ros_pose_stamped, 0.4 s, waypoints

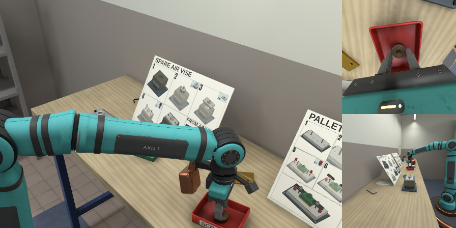R 523 -362 921, 0 0 -100, -95 -32 0, 38. Camera -73 -764 1678, 61 60 -52, 69 -72 -3
pose: {position: {x: 0.5232, y: -0.3615, z: 0.9209}, orientation: {x: -0.813, y: 0.582, z: 0.001, w: 0.000}}
gripper: {position: 0.0382}

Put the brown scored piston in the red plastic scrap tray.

pose: {position: {x: 0.5232, y: -0.3617, z: 0.9293}, orientation: {x: -0.813, y: 0.582, z: 0.001, w: 0.000}}
gripper: {position: 0.0447}
